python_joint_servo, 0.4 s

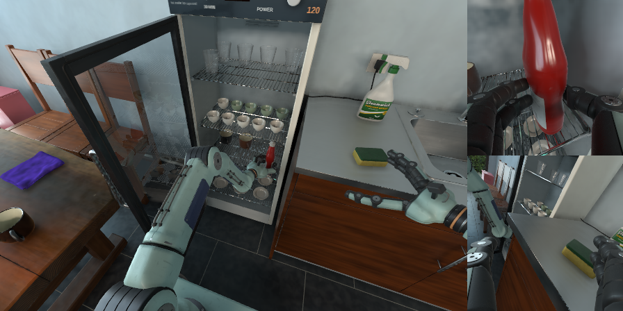R joints 26 9 0 129 67 65 -94, 571 -230 442, 65 72 -23, 75 -57 34, 152, tips 0 -92 177, 15 90 178, -15 90 178. L joints 5 78 -3 74 141 51 -109, 910 119 75, 91 -31 -28, -32 -95 0, 43, tips 0 33 176, 15 -34 178, -15 -31 178. Torso joints 326. Camera 49 28 898, 70 25 -68, 33 -94 0
right.servo_j([0.457, 0.149, 0.003, 2.248, 1.170, 1.143, -1.640])
right.gripper.move(0.152)
right.move_thumb(0.000, -0.092, 0.177)
right.move_index(0.015, 0.090, 0.178)
right.move_middle(-0.015, 0.090, 0.178)
left.servo_j([0.088, 1.368, -0.045, 1.288, 2.466, 0.882, -1.898])
left.gripper.move(0.043)
left.move_thumb(0.000, 0.033, 0.176)
left.move_index(0.015, -0.034, 0.178)
left.move_middle(-0.015, -0.031, 0.178)
torso.move(0.326)

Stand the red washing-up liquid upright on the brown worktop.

right.servo_j([0.458, 0.148, 0.003, 2.249, 1.170, 1.144, -1.641])
left.servo_j([0.094, 1.329, -0.046, 1.323, 2.442, 0.879, -1.884])
left.gripper.move(0.029)
left.move_thumb(0.000, 0.005, 0.165)
left.move_index(0.015, -0.010, 0.171)
left.move_middle(-0.015, -0.009, 0.171)
